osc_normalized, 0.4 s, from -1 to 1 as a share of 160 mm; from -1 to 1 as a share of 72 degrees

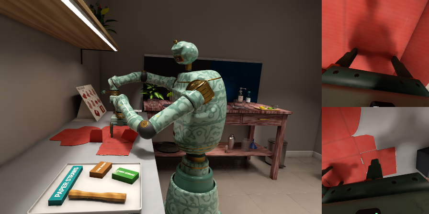R 549 -201 113, -1 -4 -100, -6 -100 4, 0. L 482 33 15, 0 -8 -100, -100 6 0, 99. Base. Camera 383 1104 384, -12 -98 -17, -99 11 5

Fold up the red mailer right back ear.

[0.164, -0.146, -0.005, -0.024, 0.006, 0.000, 1.00, 0.000, 0.000, 0.000, 0.000, 0.000, 0.000, -0.81, 0.000, 0.000, 0.000]
